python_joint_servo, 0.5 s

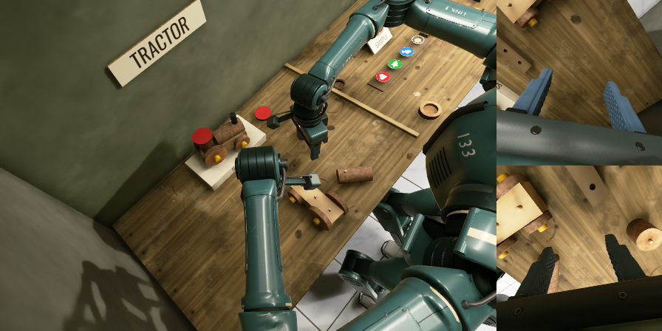R joints 95 10 -96 94 -85 84 27, 412 31 112, -1 0 -100, 82 -57 -1, 62. L joints 118 64 -105 121 -75 93 -101, 375 268 198, 0 1 -100, -41 91 0, 64. Torso joints 347. Base. Camera 203 434 827, 38 -33 -86, -82 -55 -16
right.servo_j([1.660, 0.175, -1.678, 1.632, -1.478, 1.472, 0.479])
right.gripper.move(0.062)
left.servo_j([2.058, 1.126, -1.841, 2.104, -1.312, 1.619, -1.764])
left.gripper.move(0.064)
torso.move(0.347)
base.move(0.000, 0.000, 0.000)

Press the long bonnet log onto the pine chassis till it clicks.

right.servo_j([1.622, 0.314, -1.701, 1.611, -1.520, 1.456, -0.057])
left.servo_j([1.975, 0.810, -1.871, 2.227, -1.357, 1.395, -1.177])
